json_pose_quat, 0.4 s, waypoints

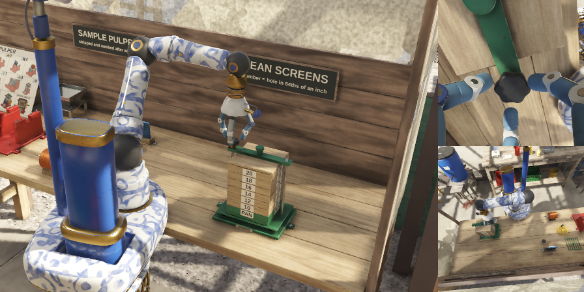R 261 -294 1079, 2 2 -100, -51 86 1, 43, tips 0 -31 146, 25 15 146, -25 14 146. Base. Camera -1229 -609 1859, 86 21 -47, 25 -97 3
{"arm": {"position": [0.261, -0.294, 1.079], "rotation": [0.010, -0.267, 0.964, 0.007], "gripper": 0.043, "thumb": [0.000, -0.031, 0.146], "index": [0.025, 0.015, 0.146], "middle": [-0.025, 0.014, 0.146]}, "base": [0.000, 0.000, 0.000]}

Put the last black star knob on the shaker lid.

{"arm": {"position": [0.299, -0.234, 1.100], "rotation": [0.009, -0.497, 0.868, 0.009], "gripper": 0.049, "thumb": [0.000, -0.033, 0.147], "index": [0.028, 0.017, 0.147], "middle": [-0.028, 0.016, 0.147]}}
